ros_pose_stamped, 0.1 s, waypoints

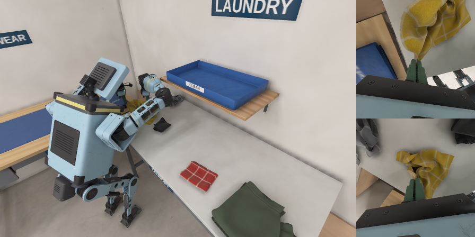R 535 -83 139, 7 8 -99, -86 -50 -10, 2. L 442 82 137, 6 -6 -100, -76 -65 0, 2. Base. Camera -397 -951 860, 68 43 -59, 50 -87 -6
right_pose: {position: {x: 0.5349, y: -0.0830, z: 0.1388}, orientation: {x: -0.866, y: 0.496, z: -0.012, w: 0.052}}
right_gripper: {position: 0.0025}
left_pose: {position: {x: 0.4424, y: 0.0822, z: 0.1367}, orientation: {x: 0.908, y: -0.417, z: 0.041, w: 0.017}}
left_gripper: {position: 0.0024}
base: {forward: 0.0000, left: 0.0000, turn_left: 0.000}

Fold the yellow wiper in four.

right_pose: {position: {x: 0.5242, y: -0.0886, z: 0.1710}, orientation: {x: -0.839, y: 0.541, z: -0.011, w: 0.062}}
right_gripper: {position: 0.0014}
left_pose: {position: {x: 0.4495, y: 0.0944, z: 0.1689}, orientation: {x: 0.876, y: -0.480, z: 0.051, w: 0.011}}
left_gripper: {position: 0.0007}
base: {forward: 0.0000, left: 0.0004, turn_left: 0.000}
